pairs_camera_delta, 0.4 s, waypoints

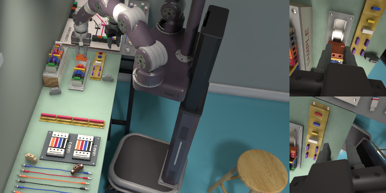R -168 -280 1989, -11 69 72, 90 -24 37, 37. L -331 -225 1927, -11 69 72, 99 12 3, 29. Base. Camera 1378, 11 -69 -72

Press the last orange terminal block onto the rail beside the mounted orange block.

R: position x=+0 y=+0 z=+0 | L: position x=-4 y=+21 z=+20 grip=-29 | base forward=+0 left=+0 turn_left=+0.0
